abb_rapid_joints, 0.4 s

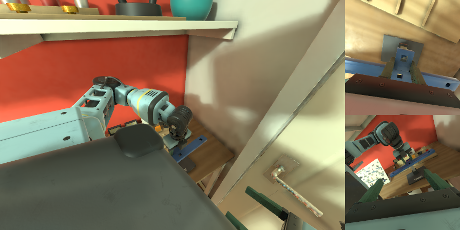R joints 101 48 -108 136 -5 -1 -83, 299 23 269, 0 98 -22, 94 -8 -33, 110. L joints 100 69 -97 136 -103 89 -23, 321 304 155, 0 11 -99, 100 -2 0, 40. Torso joints 481. Base. Head 51 39. Camera 114 67 615, 49 61 -63, 78 -63 0
T_ROB_R: MoveAbsJ [100.5,47.5,-108.2,136.1,-5.3,-1.3,-83.4], vmax, fine, tool0;
T_ROB_R: g_MoveTo 110.0;
T_ROB_L: MoveAbsJ [100.0,69.0,-96.8,136.2,-102.8,88.7,-23.0], vmax, fine, tool0;
T_ROB_L: g_MoveTo 39.6;
Set_torso [481.5];
Set_base [0.0,0.0,0.0];
Set_head [50.9,38.7];

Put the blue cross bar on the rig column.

T_ROB_R: MoveAbsJ [100.5,47.6,-108.2,136.1,-5.3,-1.3,-83.5], vmax, fine, tool0;
T_ROB_L: MoveAbsJ [98.7,68.7,-97.3,135.7,-104.4,87.7,-22.9], vmax, fine, tool0;
T_ROB_L: g_MoveTo 29.9;
Set_base [-0.1,0.1,0.0];
